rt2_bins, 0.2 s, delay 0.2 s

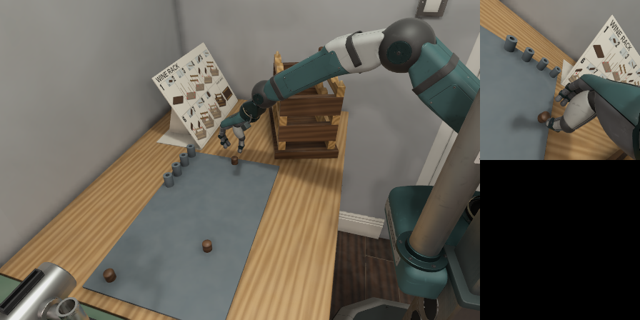R 308 648 837, 0 -1 -100, 38 93 -1, 40, tips 15 20 125, 21 74 126, 4 74 125. Base. Camera -490 408 1403, 77 21 -60, 24 -97 -3

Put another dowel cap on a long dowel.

0 128 128 117 127 127 127 149 128 128 128 128 128 128 128 128 128 128 128 128
